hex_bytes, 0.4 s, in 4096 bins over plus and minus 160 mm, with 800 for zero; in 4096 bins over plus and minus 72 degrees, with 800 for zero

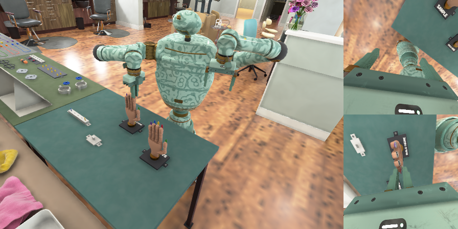R -158 519 887, -1 100 0, 59 0 80, 12. L 252 406 829, 1 100 0, -97 1 25, 110. Base. Camera 749, 4 58 81, 100 -7 0

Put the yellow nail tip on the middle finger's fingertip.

8357E06F7800800800E40800800800800800800000800800800
